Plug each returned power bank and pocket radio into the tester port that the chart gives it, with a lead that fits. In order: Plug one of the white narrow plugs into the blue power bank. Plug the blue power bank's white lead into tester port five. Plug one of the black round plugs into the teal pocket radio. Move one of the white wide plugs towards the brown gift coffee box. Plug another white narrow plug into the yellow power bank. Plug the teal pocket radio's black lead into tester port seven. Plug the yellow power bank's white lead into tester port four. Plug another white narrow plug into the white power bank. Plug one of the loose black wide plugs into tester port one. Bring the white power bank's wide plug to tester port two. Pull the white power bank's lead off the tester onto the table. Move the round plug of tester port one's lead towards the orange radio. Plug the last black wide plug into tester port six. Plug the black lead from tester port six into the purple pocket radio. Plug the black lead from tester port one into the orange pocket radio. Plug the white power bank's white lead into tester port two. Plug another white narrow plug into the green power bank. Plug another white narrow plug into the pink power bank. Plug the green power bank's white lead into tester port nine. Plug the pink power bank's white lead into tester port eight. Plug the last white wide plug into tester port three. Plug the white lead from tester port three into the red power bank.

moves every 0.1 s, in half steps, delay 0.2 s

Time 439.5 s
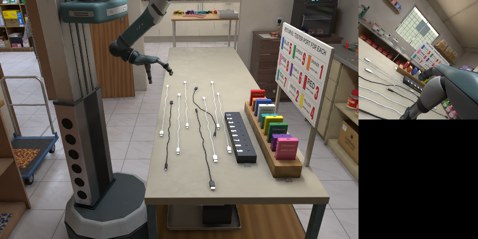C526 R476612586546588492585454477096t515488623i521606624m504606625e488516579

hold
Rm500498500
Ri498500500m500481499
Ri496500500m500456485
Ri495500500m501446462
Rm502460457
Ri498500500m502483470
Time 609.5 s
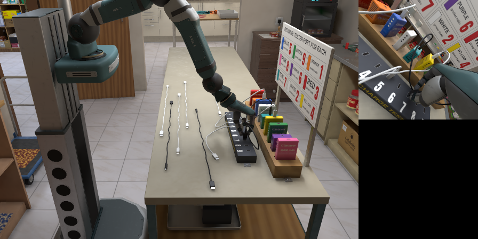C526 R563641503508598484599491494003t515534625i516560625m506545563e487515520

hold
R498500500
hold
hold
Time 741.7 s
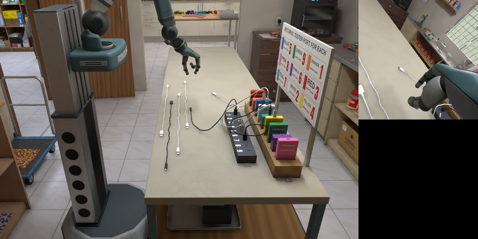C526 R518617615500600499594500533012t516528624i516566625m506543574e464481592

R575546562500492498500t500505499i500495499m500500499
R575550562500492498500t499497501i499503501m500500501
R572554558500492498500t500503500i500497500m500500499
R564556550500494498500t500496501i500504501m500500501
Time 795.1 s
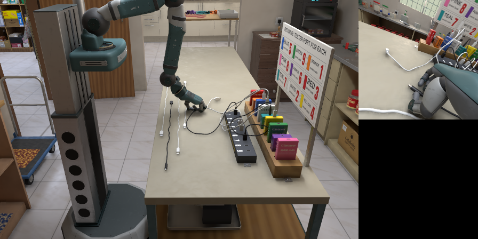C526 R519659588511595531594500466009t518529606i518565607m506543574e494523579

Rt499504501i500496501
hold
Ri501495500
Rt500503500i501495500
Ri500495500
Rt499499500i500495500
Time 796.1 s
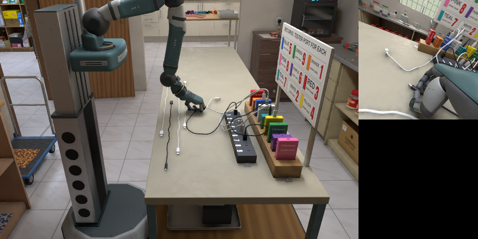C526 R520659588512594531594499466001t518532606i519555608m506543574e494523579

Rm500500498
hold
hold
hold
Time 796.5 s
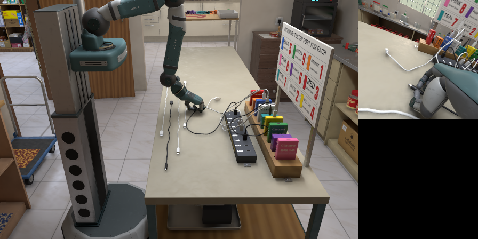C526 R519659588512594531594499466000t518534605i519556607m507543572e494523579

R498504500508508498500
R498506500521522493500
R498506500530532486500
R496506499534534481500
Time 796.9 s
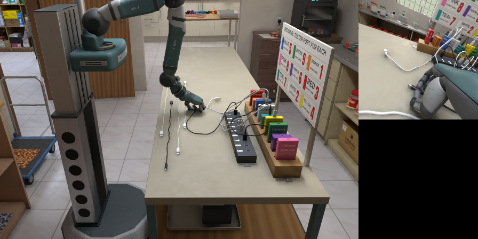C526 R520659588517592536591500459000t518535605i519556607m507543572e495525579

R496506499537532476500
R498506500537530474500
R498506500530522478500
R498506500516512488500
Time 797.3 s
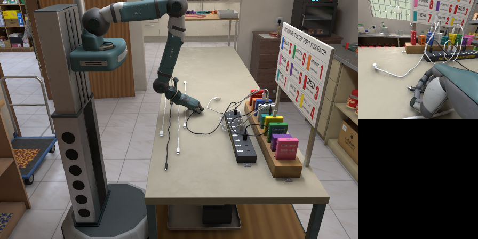C526 R520659589541575551579499439000t518535605i519556607m507543571e497536579

R498504500505504497500
hold
hold
Rt500501500i500498499
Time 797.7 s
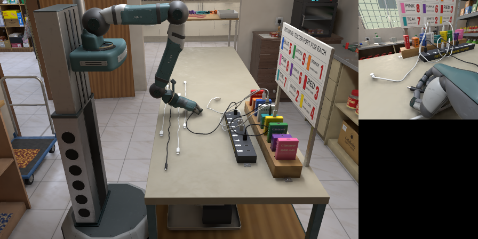C526 R520659589547569554576500435000t518534606i519556608m507543571e497540579

Rt500505499i501495498m500500499
Rt500509496i501492496m500500497
R500500500t501511495i502490495
R502472501491494506500m500500497
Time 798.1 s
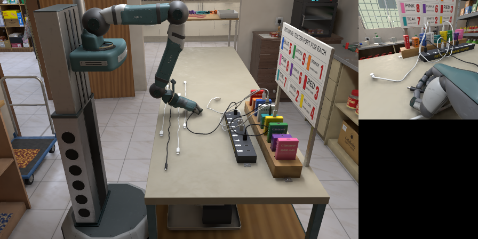C526 R520659589547569554576500435000t518535606i519555607m507543570e497540579

R506440500481486513500t500509496i501492496m500500497
R518416500471480517500t500508496m500500497
R531408499467476516500t500506496i499494496m500500497
R541406498465472515500t501507496i502493496m500501498
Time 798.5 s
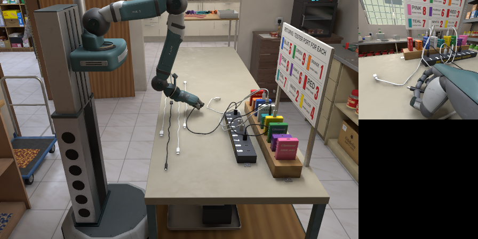C526 R522648589536579549581498442000t518536606i519555608m507544566e494522578

R547406497465468515500i501494497m500501498
R547406499465468515500i502493496
R549408498466466513500t500509496i501492495m500501499
R552416495468466512500t500507497i501493496
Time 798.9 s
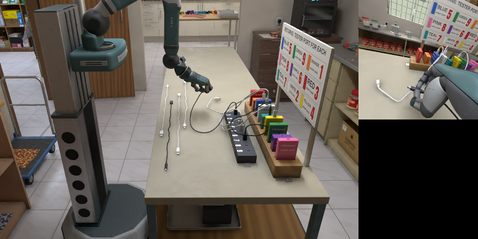C526 R531629587518593532593495463000t518535606i519555608m507545563e480495577

R557424490467464510500t500504498i500496498
R564436484467464506500
R571450478467464502500
R580466472467464498500
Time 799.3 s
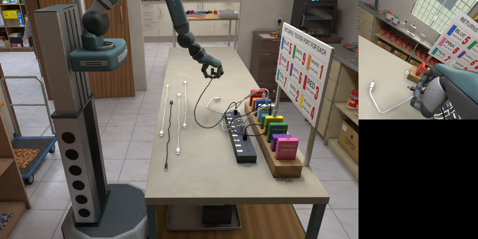C526 R542612584505599511599496490000t518535606i519555608m507545563e470484576

R584482467466464494500t501506497i501494497
R589492461465466490500t501507496i501493496
R589498459466468488500t501508496i502492495
R587502460466468488500t501509496i502491495
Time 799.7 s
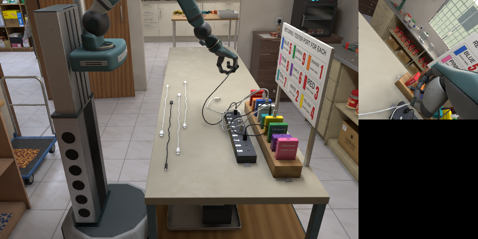C526 R560607577509599487598493518000t518535606i519555608m507545563e473488574

R583506463465468490500t501510495i502490494
R578512466467472490500
R570520468470474489500t501511495
R557530473473478492500
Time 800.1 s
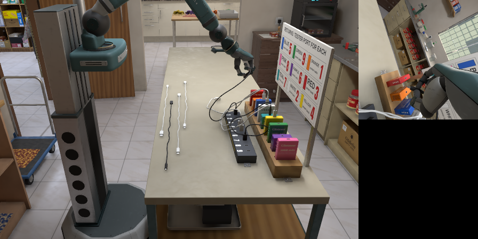C526 R579608568521592466591494542000t518535606i519554608m507545563e482497572

R544538479478482493500
R535542485482486494500
R528540489484488496500
R515526494t500510495i502490494
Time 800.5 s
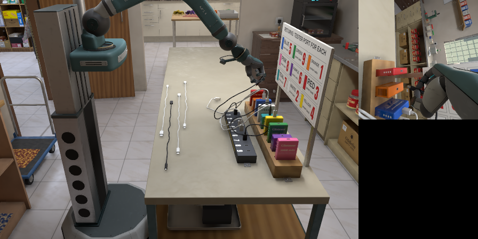C526 R590615563531584455584499555000t518536606i519555608m507545563e488508571

Rt500506497i502493496
R498500500500500498500t500505498i501495497
hold
hold
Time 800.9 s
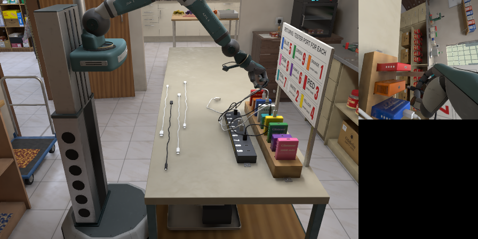C526 R592619562533581452582500557000t518536606i520555608m507545563e490512571

hold
hold
hold
R498506500488490484500
R497514503476480469500
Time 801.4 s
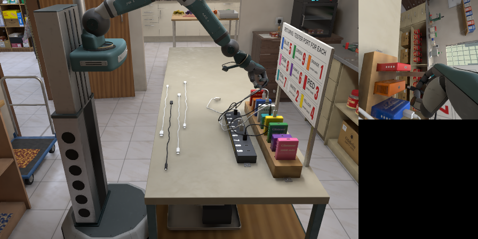C526 R592619562533581452582500557000t518535606i519555608m507545563e490512571

R495520503468480465500i501494497
R495520503468482465500t500507497i501493496
R498524500477488473500t500508496i501492495
R500524498485494483500t500509496i501491495
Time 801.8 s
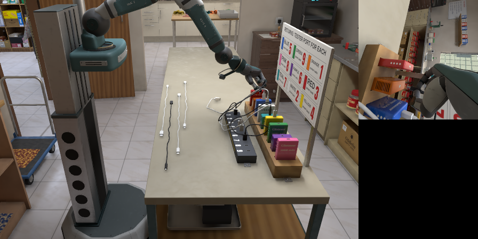C526 R592621562555563445574495567000t518535606i519555608m507545563e492516571

R500516498t501508496i502492495
Rt500505498i501495497
hold
hold
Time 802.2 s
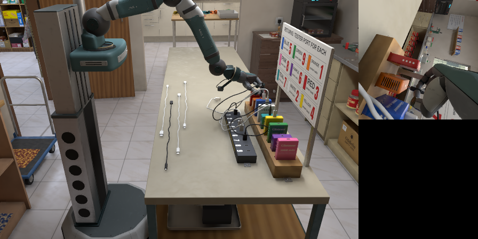C526 R593624562564551442570493571000t518536606i519555608m507545563e494521571

hold
hold
hold
hold
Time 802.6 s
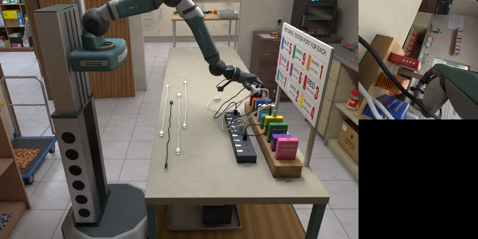C526 R593624562564551442570493571000t517535607i519555608m507545563e494521571

hold
hold
R500500502
R499502504
R499504504
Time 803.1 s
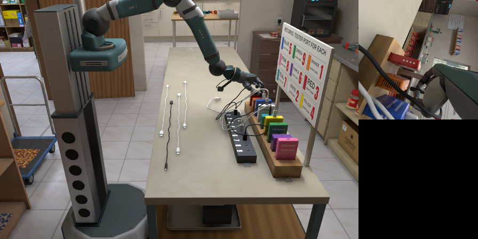C526 R593624562564552442570493571000t517535607i519555608m507545563e494521572

R500506502
R500504500
R500504500
R500504500
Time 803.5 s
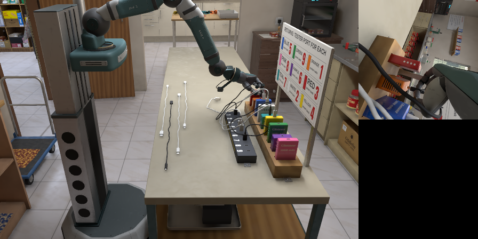C526 R592625563564552443570493571000t517535607i519555608m507545563e494522572

R500506500498500500500
Rt501506497i501494497
R500502500500500500500t502507496i502493496
Rt502508496i502492496
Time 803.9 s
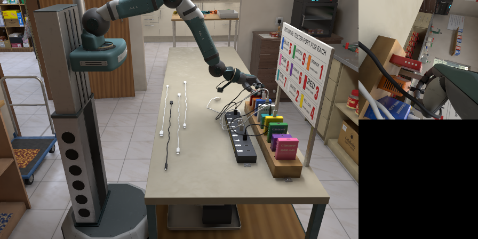C526 R592626562564551443570494572000t517536607i519555608m507545563e494522572

Rt502509495i502491495
Rt502511494i501489493
R500504498501500498500t502512494
R500506498503502495500i500488493
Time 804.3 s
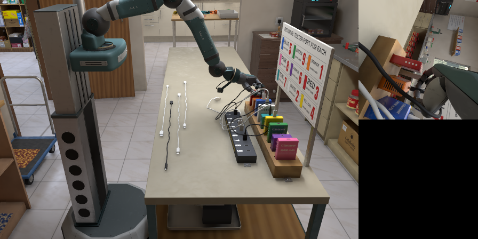C526 R592626563564551443570493571000t517536606i521555609m507545563e494522572

R500508498503502497500
R500508498503502497500
R500508500
hold
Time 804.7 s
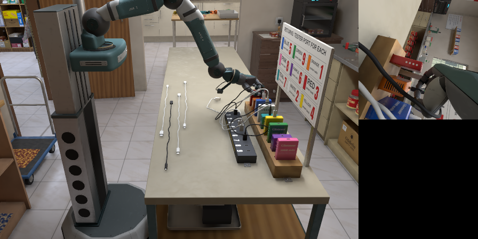C526 R592626562564551443570490571000t516536606i519555609m507545563e494523572

hold
hold
R500504500
R500502500t502508496i501493495m500499503
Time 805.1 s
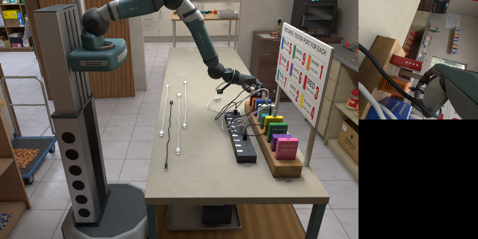C526 R592626562565551443570489570000t516536606i519555609m507545563e494524572

Rt502500500i500502498m500498507
R501500498t501495500i499508499m500499506
R503496497496498501500t501494501i499509499m500500504
R503488497492498502500t500494502m500500502
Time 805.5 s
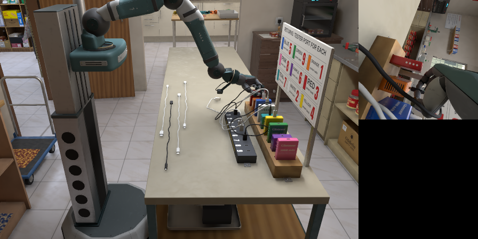C526 R592626562565551443570489570000t517536606i519556608m507543567e494523572

R503484495490496500500t500498500i500502500m500500502
R503484495490496500500m500500505
R503490497492498502500
hold
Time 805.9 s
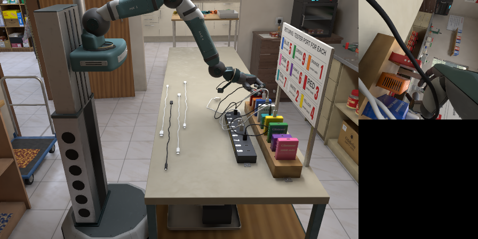C526 R593624562565548441569494572008t517530607i518564607m507544571e494522571

R500500500500500500500
hold
hold
hold
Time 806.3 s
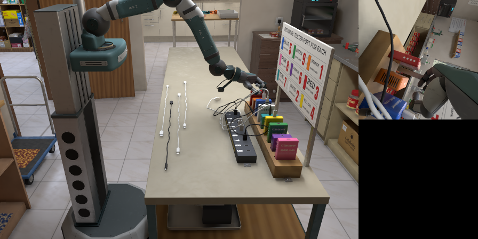C526 R593623561566547441568496573008t517530606i518564607m507544574e494521571

hold
hold
hold
hold
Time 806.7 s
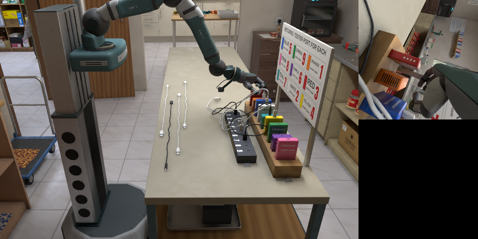C526 R593623561566547441568496573008t517530606i518564607m507544574e494521571

hold
hold
hold
hold
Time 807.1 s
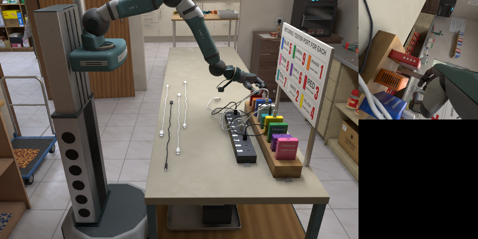C526 R593623561566547441568496573008t517530606i518564607m507544574e494521571

hold
hold
R493476514505500511500t500494500i499506500
R483454531511500520500
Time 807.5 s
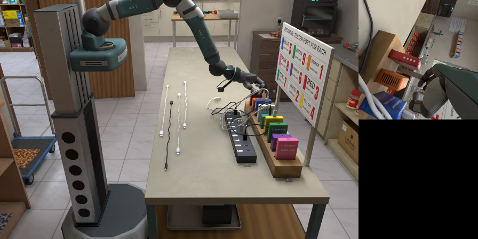C526 R593623561566547441568496573008t517530606i518564607m507544574e494521571

R461452541521504528500
R441468544531510532500
R430482540535516533500
R422492536536522530500
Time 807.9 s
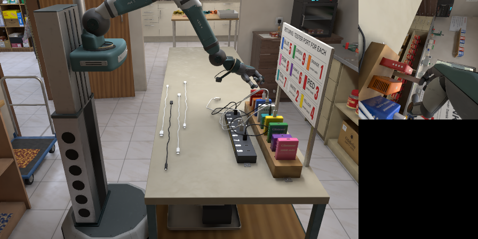C526 R587616568556563446570498571017t517525606i517569607m507544575e487506575

R421504532538526528500
R422514526537530526500
R423526515534532522500
R426534508533534518500
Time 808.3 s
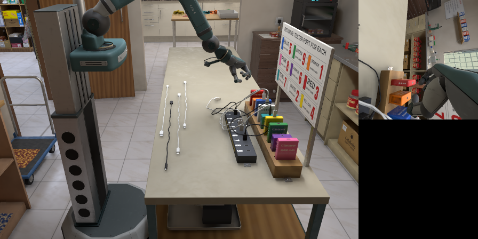C526 R569616576532585459582496558017t518524606i517570607m507544575e481496576

R431538503534538514500
R432544500532538513500
R432546499532538513500
R433546496530540511500
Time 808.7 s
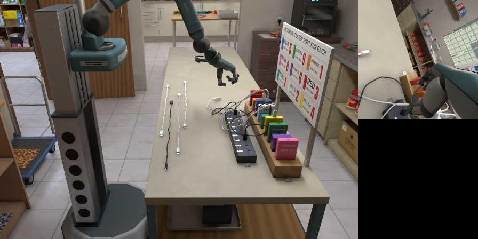C526 R553624578513597477594495533017t518524606i517570607m507544575e480495576

R441540496527536510500
R452534498523530509500
R471520499512518505500
R489508499
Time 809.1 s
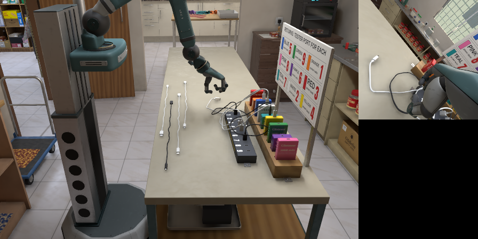C526 R539633579502600497600498505017t518524606i517570607m507544575e482498575

R500500498500500500500
hold
hold
R500500500
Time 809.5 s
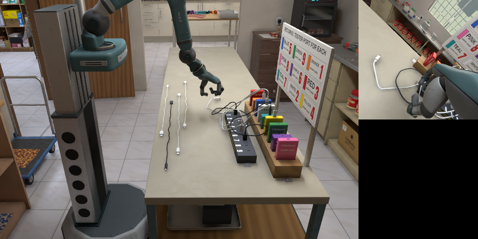C526 R537635579500600500600500500017t518524606i517570607m507544575e482498575

Rt503502501i500503502m500500501
Rt524513503i499521508m499499515
Rt543533496i501549505m497529545
Rt544550482i504558494m497582543
Rt523558470i508549481m499601512
Rt495550469i509525484m501574484
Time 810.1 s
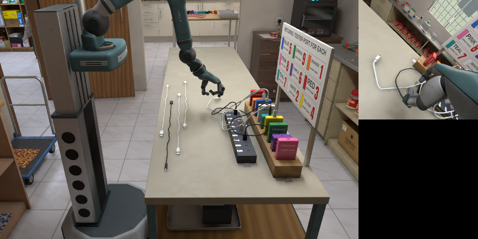C526 R537635579500600500600500501021t552545608i516606616m504556611e482498575

Rt488529481i506510491m501530483
Rt491512491i503501499m500506495
Rt496497505i502492508m500476514
Rt492488515i503485514m501420512
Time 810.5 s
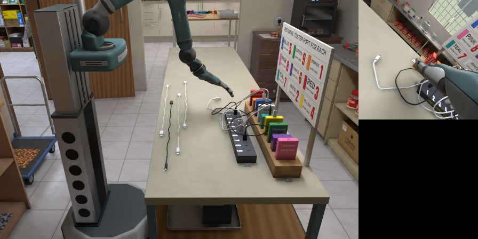C526 R537635579500600500600500501029t561601575i526643598m504648608e482498575

Rt484482518i502475518m501398471
Rt478482513i502480513m501427444
Rt483488506m500473451
Rt490494502i500491504m500497479
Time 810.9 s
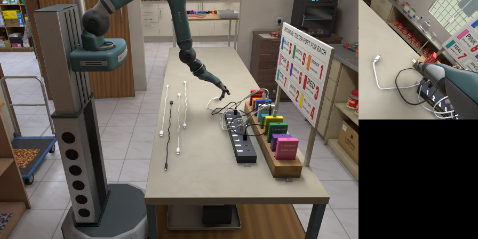C526 R537635579500600500600500501000t547588591i529622615m505549603e482498575

Rt497498501m500500493
Rt499498501m500501495
R500508516504502499500t500498500m500501496
R499520548510502500500
